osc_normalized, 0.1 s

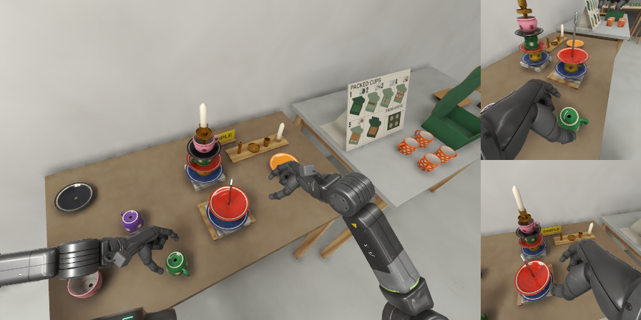R 548 -301 251, 10 57 -82, 99 -17 0, 32, tips 15 15 124, 15 80 126, 6 43 75, -10 40 66, -21 39 60. L 436 -9 96, -22 -53 -82, -92 39 0, 53, tips 15 0 124, 15 -93 125, 6 -44 75, -10 -40 66, -22 -39 60. Base. Camera 197 -118 786, 63 -15 -76, -10 -99 10

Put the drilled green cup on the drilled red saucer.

[0.000, 0.000, 0.000, 0.000, 0.000, 0.000, 0.34, 0.000, 0.000, 0.000, 0.000, 0.000, 0.000, 0.000, 0.000, 0.000, 0.000, 0.000, 0.000, 0.000, 0.000, 0.000, -0.009, -0.017, -0.046, 0.000, 0.000, 0.000, -0.11, 0.000, 0.000, 0.000, 0.000, 0.000, 0.000, 0.000, 0.000, 0.000, 0.000, 0.000, 0.000, 0.000, 0.000, 0.000, 0.000, 0.000, 0.000]
